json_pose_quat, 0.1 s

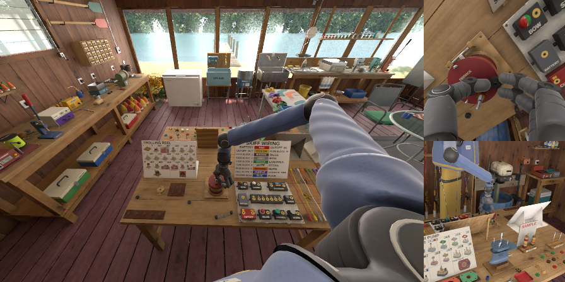R 636 -312 105, 0 0 -100, -92 -39 0, 13, tips 0 -19 158, 15 17 160, -15 17 160. Base. Camera 137 -39 936, 72 -28 -63, -37 -93 0
{"arm": {"position": [0.636, -0.312, 0.105], "rotation": [0.002, 0.834, -0.551, 0.001], "gripper": 0.013, "thumb": [0.000, -0.019, 0.158], "index": [0.015, 0.017, 0.160], "middle": [-0.015, 0.017, 0.160]}, "base": [0.000, 0.000, 0.000]}

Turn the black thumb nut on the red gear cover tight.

{"arm": {"position": [0.636, -0.313, 0.105], "rotation": [0.002, 0.698, -0.716, 0.000], "gripper": 0.000, "thumb": [0.000, -0.016, 0.157], "index": [0.015, 0.016, 0.160], "middle": [-0.015, 0.014, 0.159]}}
